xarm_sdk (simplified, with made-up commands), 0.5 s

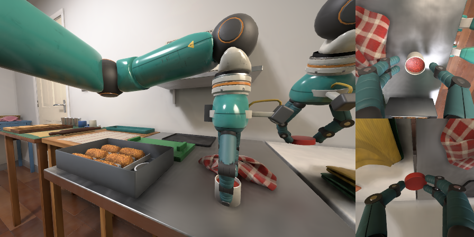R 560 -127 97, 44 0 -90, 0 100 0, 38, tips 0 -28 145, 12 29 146, -12 26 147. L 399 38 36, 0 1 -100, -100 1 0, 61, tips 0 39 146, 12 -39 146, -12 -39 147. Base. Head 24 4. Camera 177 37 158, 91 40 -7, 40 -92 0
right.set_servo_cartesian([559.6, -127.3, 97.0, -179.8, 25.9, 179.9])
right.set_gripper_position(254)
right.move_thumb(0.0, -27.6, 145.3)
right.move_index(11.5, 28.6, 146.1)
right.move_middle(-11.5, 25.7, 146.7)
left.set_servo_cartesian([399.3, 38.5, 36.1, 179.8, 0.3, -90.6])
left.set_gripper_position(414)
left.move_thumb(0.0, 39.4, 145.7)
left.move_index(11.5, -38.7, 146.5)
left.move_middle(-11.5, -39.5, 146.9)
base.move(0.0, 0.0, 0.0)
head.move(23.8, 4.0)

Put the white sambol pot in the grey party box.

right.set_gripper_position(154)
right.move_thumb(0.0, -11.7, 140.8)
right.move_index(11.5, 12.1, 141.4)
right.move_middle(-11.5, 12.4, 142.7)
left.set_servo_cartesian([399.0, 38.2, 32.5, 179.8, 0.3, -90.6])
left.set_gripper_position(324)
left.move_thumb(0.0, 33.3, 145.7)
left.move_index(11.5, -31.8, 146.5)
left.move_middle(-11.5, -31.2, 146.9)
base.move(0.1, 0.1, 0.0)
